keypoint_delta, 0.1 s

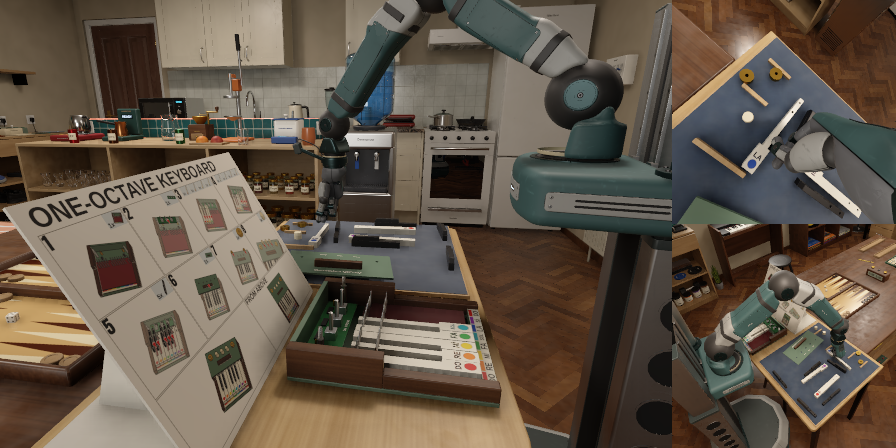R -28 273 974, -14 80 -58, 18 60 78, 0, tips 37 65 109, 20 42 118, 6 40 64. Base. Camera 341, 0 28 96, 100 1 0

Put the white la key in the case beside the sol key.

R502502503t497502499i500500500m500500501 B500500500
